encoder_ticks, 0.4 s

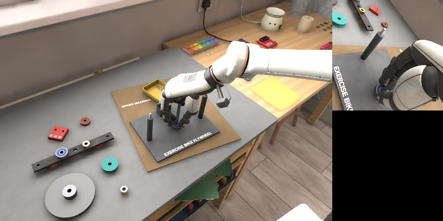R joints -6 -2 118 24 42 -70, 567 142 48, 1 1 -100, 75 66 1, 13, tips 22 48 177, 33 84 178, 9 82 176, -14 57 94, -30 56 85. Torso joints 291. Base. Camera 125 488 641, 59 -40 -70, -50 -86 7
1976,2025,3396,2326,2526,1255,13,22,48,177,33,84,178,9,82,176,-14,57,94,-30,56,85,291,0,0,2048

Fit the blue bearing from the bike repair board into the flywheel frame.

1976,2032,3403,2333,2518,1248,15,22,49,176,33,84,178,9,88,181,-14,57,94,-30,56,84,290,0,0,2048
